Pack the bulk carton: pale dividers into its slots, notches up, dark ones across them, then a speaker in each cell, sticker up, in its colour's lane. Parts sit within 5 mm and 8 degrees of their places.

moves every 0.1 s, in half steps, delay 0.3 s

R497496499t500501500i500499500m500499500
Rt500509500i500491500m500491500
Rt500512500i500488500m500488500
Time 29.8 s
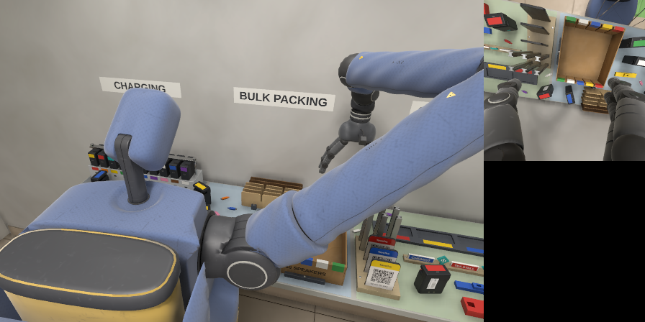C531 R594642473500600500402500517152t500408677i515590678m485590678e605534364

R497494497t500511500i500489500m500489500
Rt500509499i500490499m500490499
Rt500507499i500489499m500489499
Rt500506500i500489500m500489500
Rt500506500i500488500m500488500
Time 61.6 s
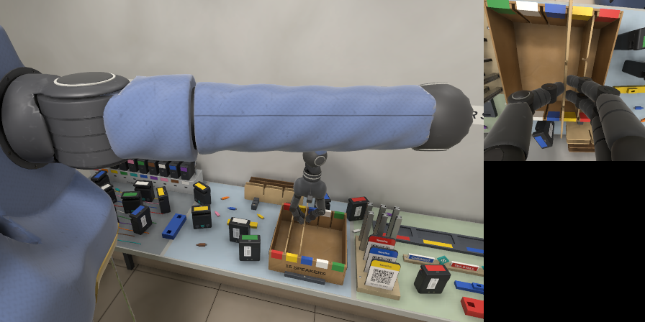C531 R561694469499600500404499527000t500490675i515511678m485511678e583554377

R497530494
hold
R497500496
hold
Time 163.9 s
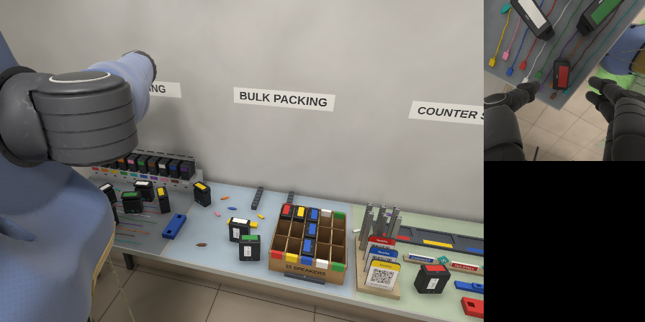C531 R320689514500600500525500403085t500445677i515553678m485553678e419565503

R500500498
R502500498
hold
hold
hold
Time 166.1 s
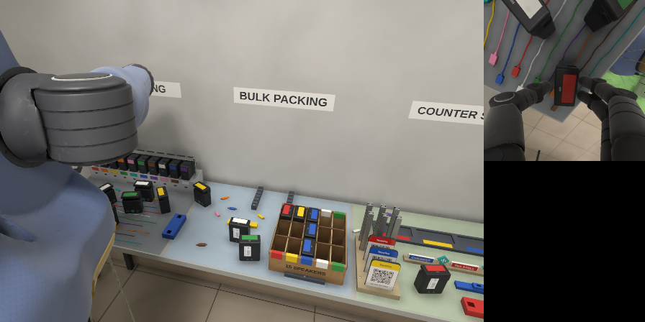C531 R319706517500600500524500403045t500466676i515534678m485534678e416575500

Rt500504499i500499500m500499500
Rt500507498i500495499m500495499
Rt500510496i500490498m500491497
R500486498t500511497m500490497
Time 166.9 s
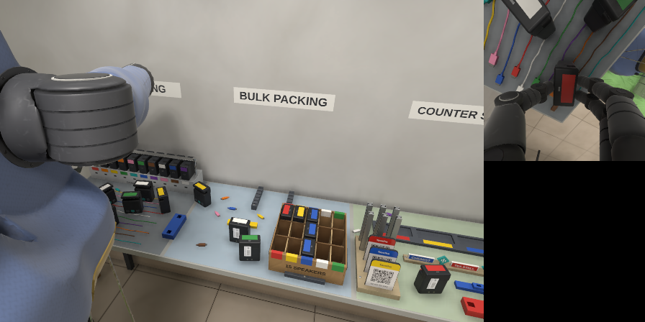C531 R319705517500600500524500403037t500471676i515530678m485530678e416574501

R572404479500518500500
R595428473498524498500e592436512
R612452468498530498500e601436509
R618472465498532498500e612464501
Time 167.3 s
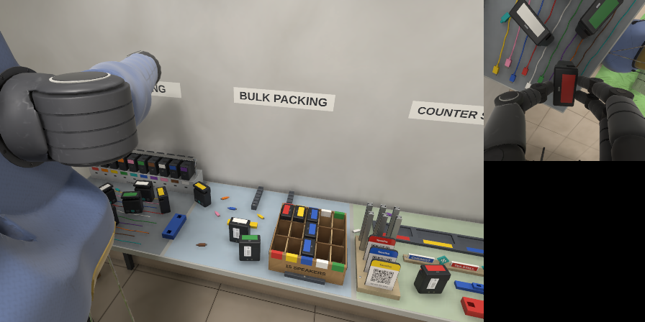C531 R326685514500600501516501401037t500471676i515530678m485530678e430562504

R621490463498534498500e607462498
R620494465498534498500e605458494
R621500461498534498500e613484486
R620494465498534500500e623498481
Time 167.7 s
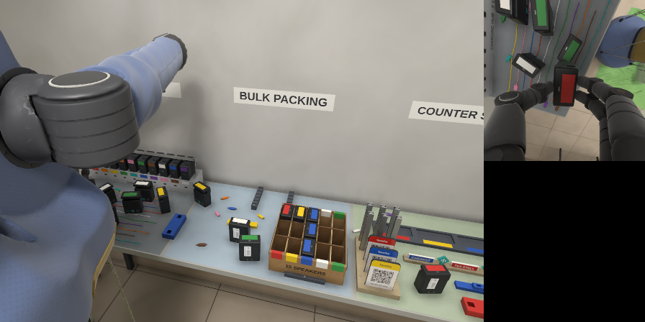C531 R350676508500600501494501400037t500471676i515530678m485530678e453549505

R619498463498532498500e623506474
R620500465498532498500e618506469
R620498465498534498500
R617498463498534498500
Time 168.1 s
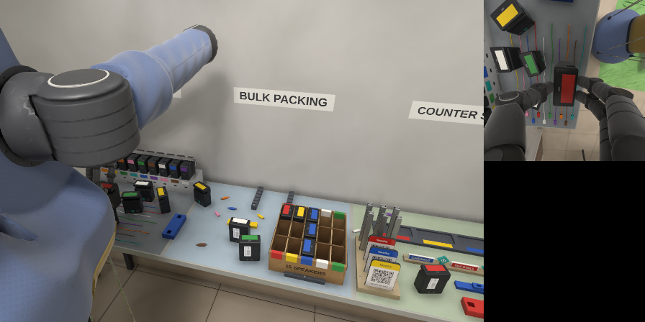C531 R374676501499600501472501404037t500471676i515530678m485530678e473547502

R617498463498532498500e619502447
R618496465500532498500e618494441
R618496465500534498500e618496433
R618498465500534498500e621502424
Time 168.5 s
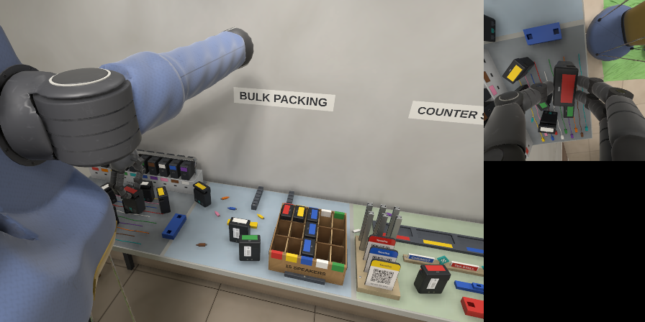C531 R404676492500600500446500416037t500471676i515530678m485530678e506548490

R618498465500532498500e617502415
R617496463500532500500e617498404
R619496463500534500500e615496393
R618496465498534498500e606500388
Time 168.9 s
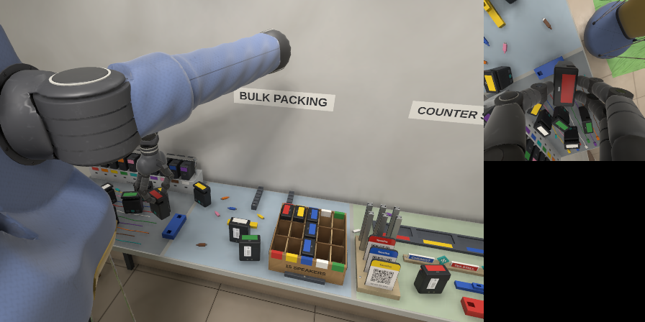C531 R430676485500600500427500432037t500471676i515530678m485530678e531548474

R616494468498532498500e599500383
R616496466500532498500e594504374
R618496465500532498500e588502363
R618496465500532498500e579502358
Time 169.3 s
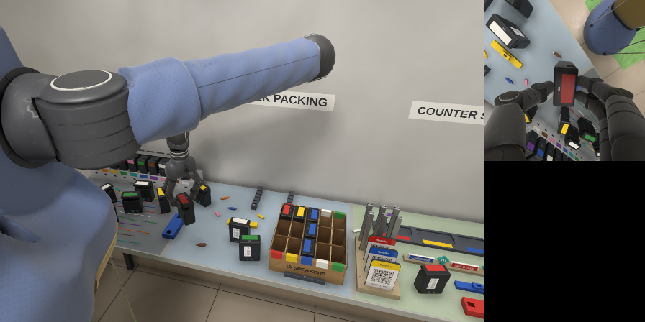C531 R454676478499600500413500450037t500471676i515530678m485530678e550547456

R618496465500534498500e569506358
R616498466500534498500e558510356
R610496467500530498500
R610494469500530498500
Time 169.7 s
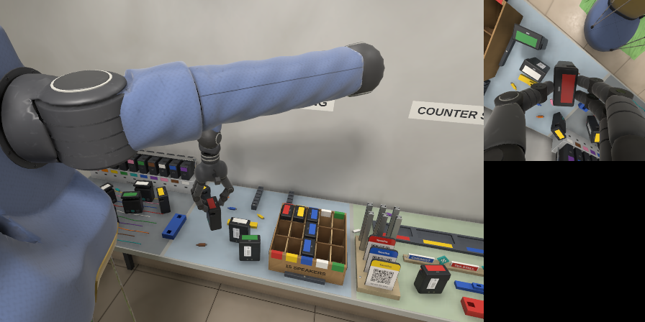C531 R484676469500600500403500476037t500471676i515530678m485530678e572548419

R612496468500532498500
R614496466502532498500
R614496466502532498500
R602496468500528498500
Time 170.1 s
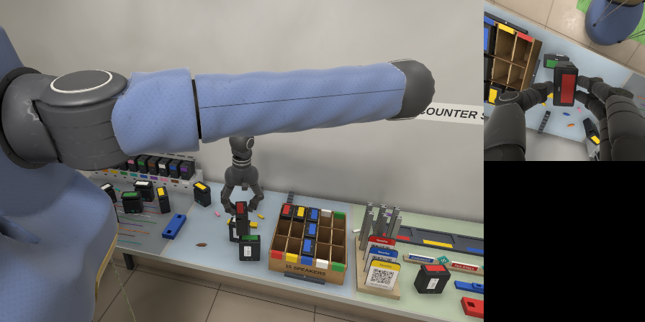C531 R506676463499600500400499497037t500471676i515530678m485530678e580550396

R575496479500522498500t500511497i500490497
R547496488500514498500
R517496495
hold
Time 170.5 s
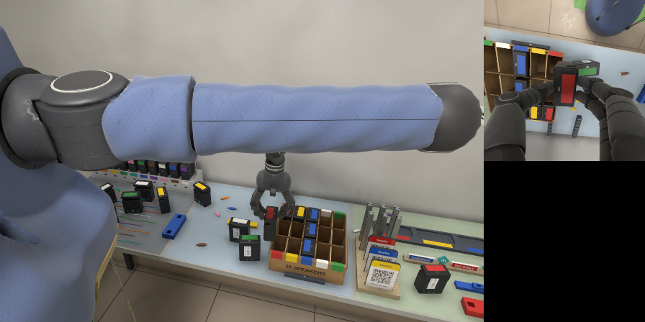C531 R531676455499600500402500521037t500471676i515530678m485530678e583552370

hold
hold
hold
hold
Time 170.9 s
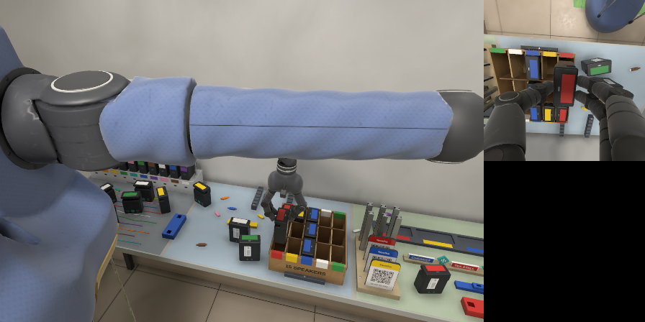C531 R537676454500600500404500527037t500470677i515530678m485530678e583552365

hold
R496494499
hold
hold
hold
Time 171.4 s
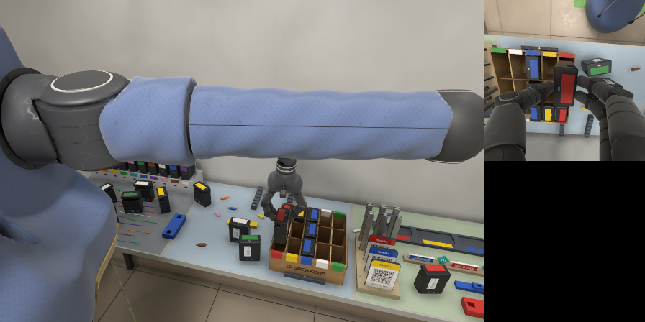C531 R537676454500600500404500527037t500470677i515530678m485530678e583552365

R497516494
R497536492
R497544494
R497542496
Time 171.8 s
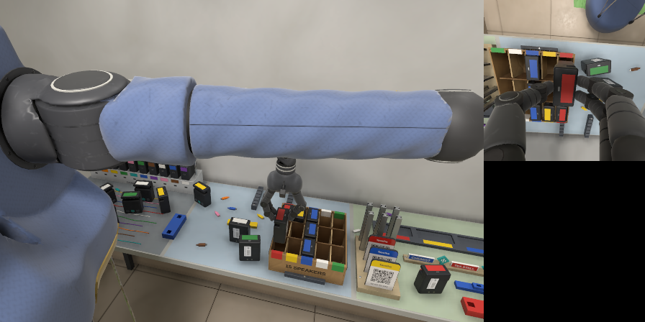C531 R537677454500600500404500527037t500470677i515530678m485530678e583552365

R495550497
R496558499
R497558496
R497552496
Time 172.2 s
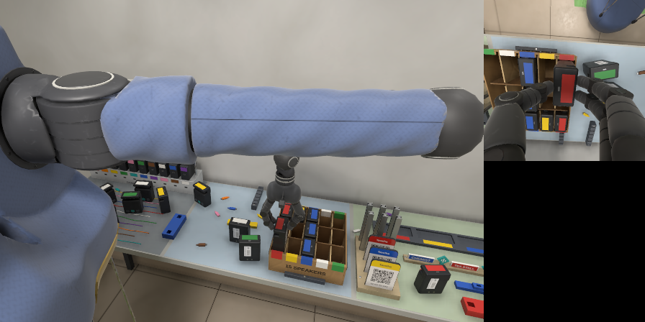C531 R537689453500600499404501527037t500470677i515530678m485530678e583553370

R497538496
R499524496
R498508498
hold
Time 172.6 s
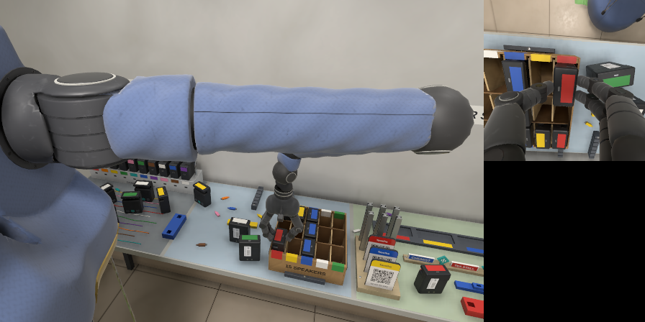C531 R537700453500600499404501526037t500470677i515530678m485530678e583555375

hold
R498496498
Rt500508498i500492498m500493498
Rt500503499i500497499m500497499
R498494498t500499500i500501500m500501500
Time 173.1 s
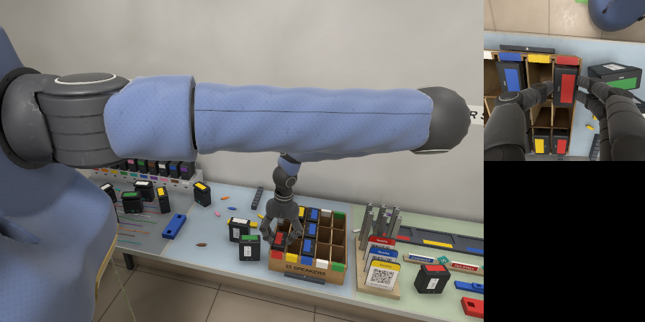C531 R537703453500600500404501526037t500470677i515530678m485529678e583555376

Rt500498500i500502500m500502500
R496490499t500497500i500504500m500504500
R492472501t500495500i500505500m500504500
R481452507500504500500t500488500i500512500m500512500
R453444524500510500500t500481500i500519500m500519500
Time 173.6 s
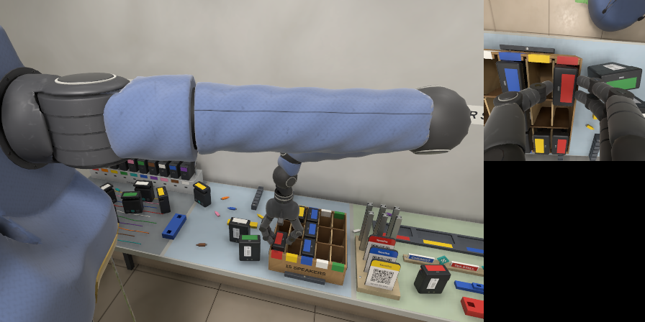C531 R537702453500600500404500526040t500468677i515531678m485531678e583555376

R425444546498516500500t500482500i500517500m500518500e494492570
R403460560498522500500e486490606
R392474567498524500500i500505500
R390488566498524500500
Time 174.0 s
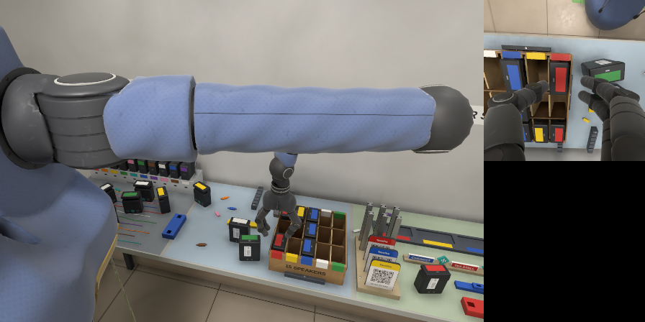C531 R530693457500600500405500531070t500453677i515546678m485545678e582554382

R389496564500524500500
R389498562500524500500
R389498564500524500500e447506627
R391498564500522502500e440502620
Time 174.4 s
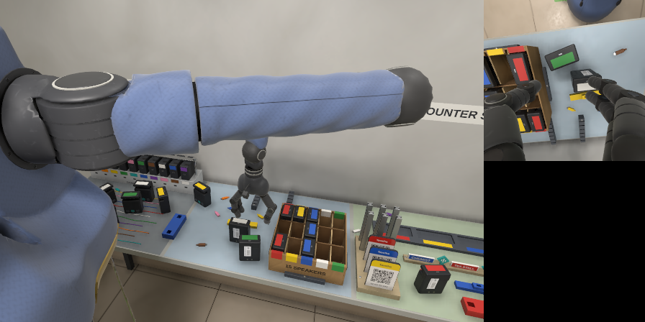C531 R510688470500600499411501546085t500445677i515553678m485553678e578553404

R390496566500522502500
R390496566502524500500
R392498566502524500500
R389500564500524502500e422512597
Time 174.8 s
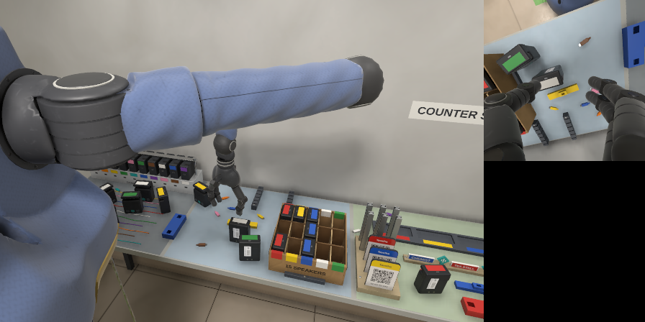C531 R486689485500600499421501561085t500445677i515553678m485553678e566554433

R391498564500524502500e417512592
R392498566502524500500e415514586
R392498566502524500500e411518581
R390496566500522502500e408516575
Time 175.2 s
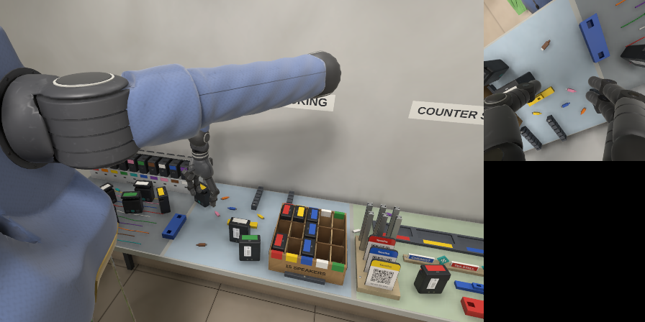C531 R460689502500600499435501576085t500445677i515553678m485553678e543557462

R391498564500522502500e410516566
R393498563502524500500e405516563
R400498558502522500500e410518554
R421498546502516502500e430516539
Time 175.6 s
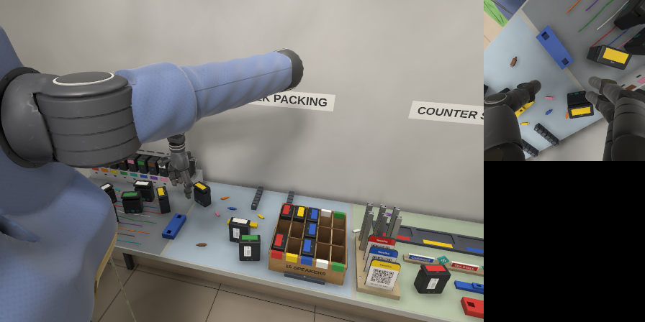C531 R439689516500600499448501586085t500445677i515553678m485553678e528559476

R445498532502512502500e452510525
R474498513
hold
hold
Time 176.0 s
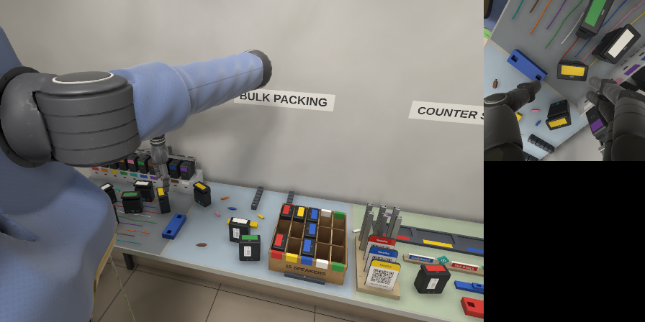C531 R417689530500600499463501593085t500445677i515553678m485553678e506562489

hold
R495520497
R495544497
R497558494500498500500
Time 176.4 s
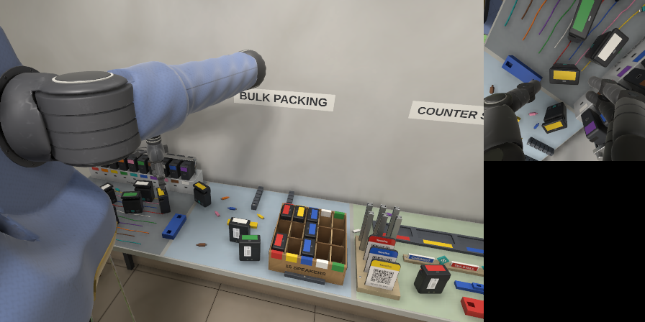C531 R415689531500600500465500594085t500445677i515553678m485553678e506563490

R497556496
R497546496
R498530498e492516501
R497514496
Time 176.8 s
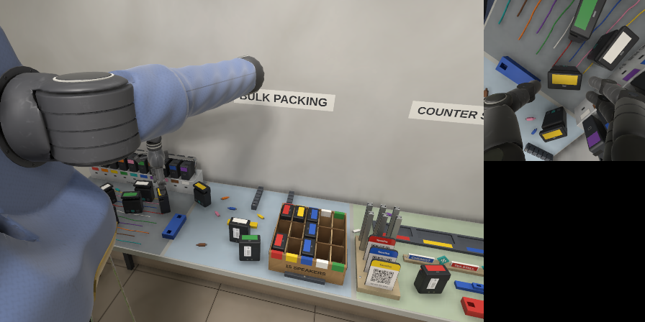C531 R415698531500600500464500593085t500445677i515553678m485553678e504568490

hold
hold
hold
Rt500504500i500496500m500496500
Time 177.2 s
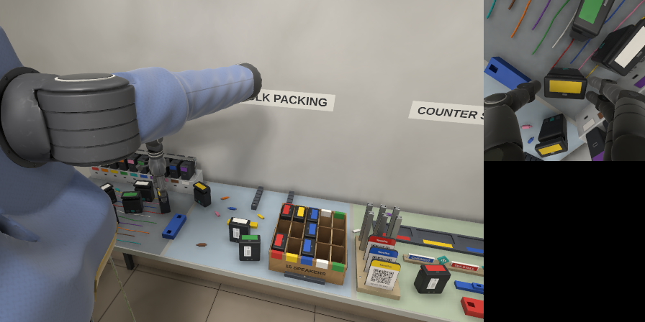C531 R415706530500600500464500593085t500445677i515553678m485553678e503572490

Rt500505500i500495500m500495500
Rm500495500
Rt500505500i500495500m500495500
Rt500505500i500495500m500495500
Rt500500499i500499500m500499500
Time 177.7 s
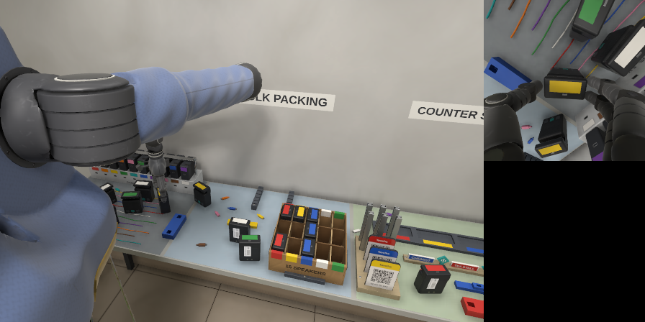C531 R415706530500600500464500593077t500450677i515549678m485549678e503572490

Rt500504499i500497499m500497499
Rt500509498i500493499m500493499
R500492498t500513498i500491499m500491499
R500474498
R501450496t500513499i500490499m500490499
R510418490500502500500t500513499
R526396483500504498500e542438487
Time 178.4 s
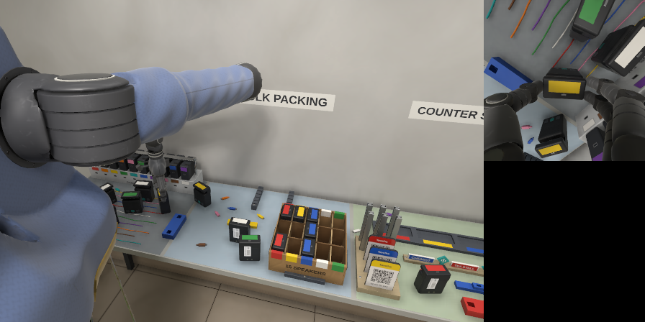C531 R415705530500600500464500593073t500451676i515547678m485547678e503571490

R549398469500506498500e562438473
R571412455500510498500e580450458
R590438444498512500500e592466443
R599462440498514500500e596482432
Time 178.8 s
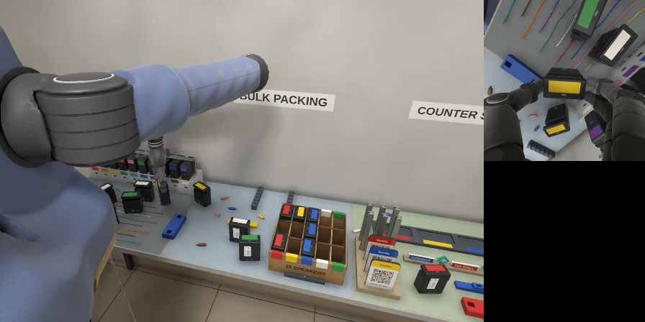C531 R419687528500600501466499594073t500452676i515547678m485547678e513560486

R605480437498514498500e598490424
R606492435498514498500e597498416
R606496435498516498500e594500411
R606496435500516500500e591494403
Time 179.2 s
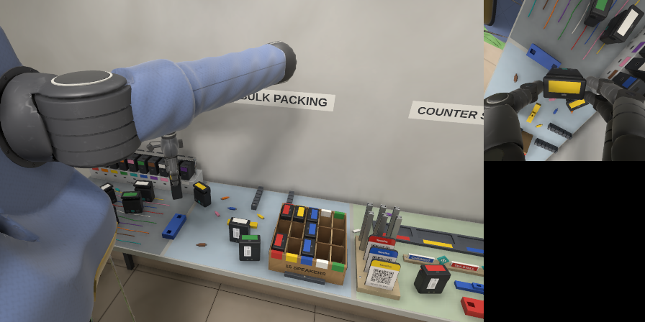C531 R436676517500600501474499596073t500452676i515547678m485547678e529554476

R604498433500514500500e586498398
R606494435498514498500e581494395
R606496435498516498500e578498387
R604496435500516498500e569500384
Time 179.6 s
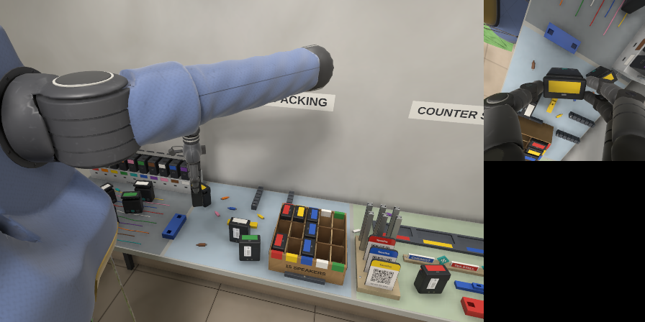C531 R463676501500600501486499599073t500452676i515547678m485547678e554553450

R604496435500514498500e564498379
R602496435500514500500e557496374
R606496435500514500500
R606496435500514498500
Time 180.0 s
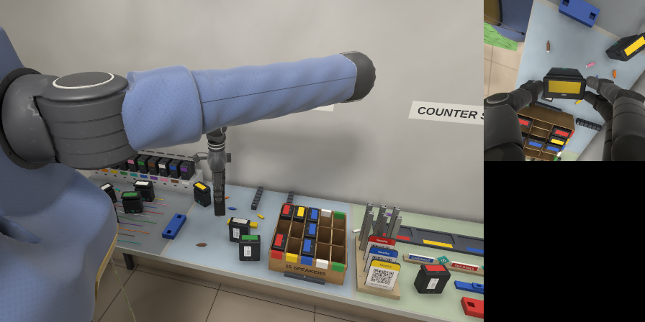C531 R484676489500600500496500600073t500452676i515547678m485547678e566553431

R605496437498516498500
R605496437498516498500
R604496435500514498500
R604496435500514500500
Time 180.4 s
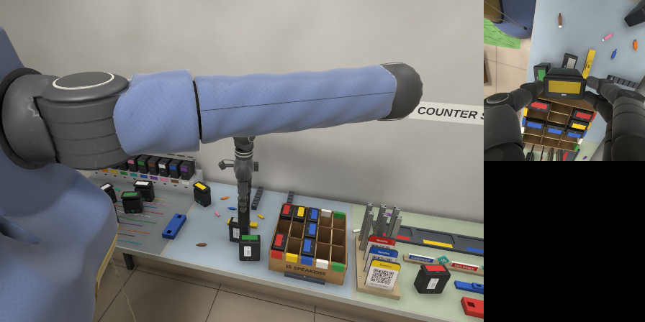C531 R508675475500600501507499600073t500452676i515547678m485547678e578552402

R603496437500514500500
R596496443500514498500
R573496455500510498500
R549496469500508498500
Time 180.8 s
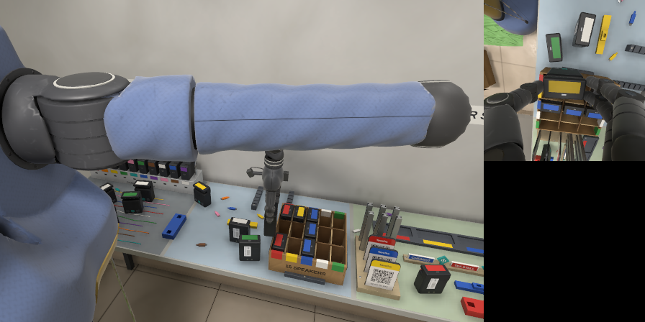C531 R531676460499600500518500598073t500452676i515547678m485547678e583552374

R522496486
R505496495
hold
hold
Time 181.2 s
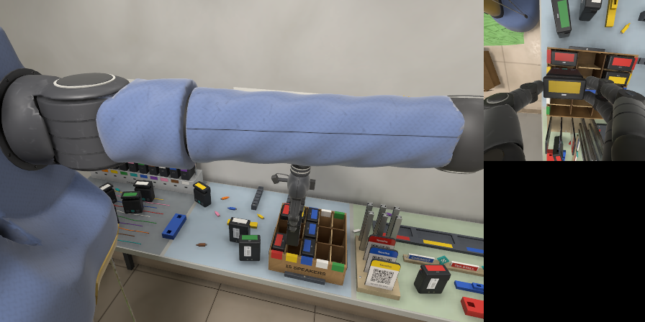C531 R549676450499600500527500596073t500452676i515547678m485547678e583552355

R493514497
R491536497498500500500
R492544499
R496542499
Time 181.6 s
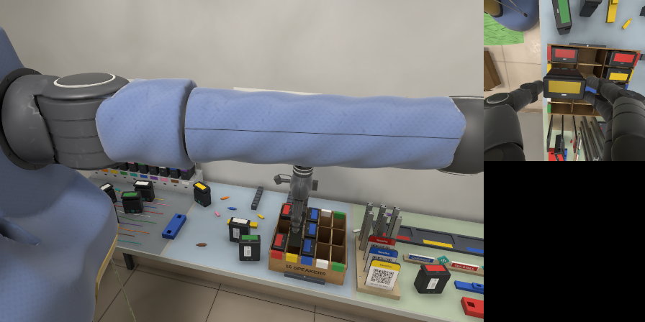C531 R549676450500600500527500596073t500452676i515547678m485547678e583552356

R497552496
R497560496
R495560495
R497554496
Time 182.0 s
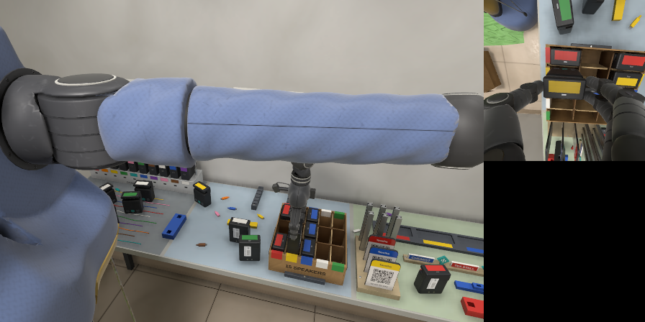C531 R548687450500600498527502596073t500452676i515547678m485547678e583553362

R498540498
R497524496
R498508498
hold
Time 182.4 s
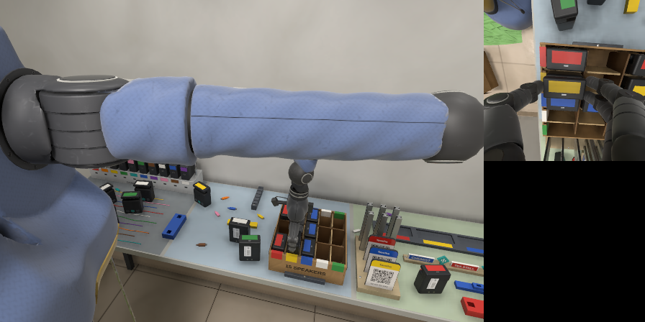C531 R548701449500600498527502596073t500452676i515547678m485547678e583554368

hold
Rt500510499i500492499m500492499
R498496498t500503500i500497500m500497500
Rt500499500i500501500m500501500
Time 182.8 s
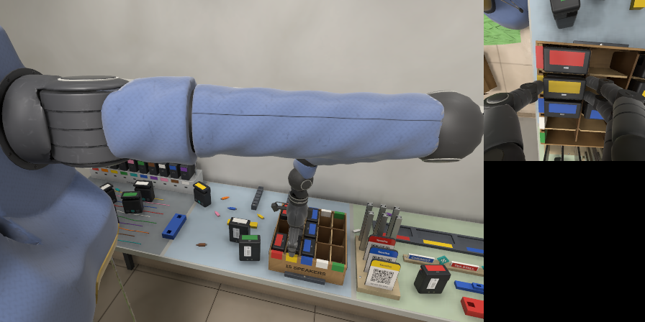C531 R548703449500600498527501596073t500452676i515547678m485547678e583555369

Rt500498500i500502500m500502500
Rt500497500i500504500m500504500
Rt500496500i500505500m500504500
Rt500496500m500504500
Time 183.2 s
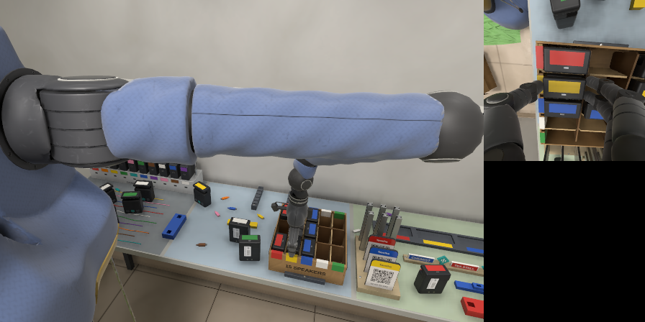C531 R548703449500600499527501596076t500450677i515548678m485548678e583555369

hold
hold
hold
R498494498
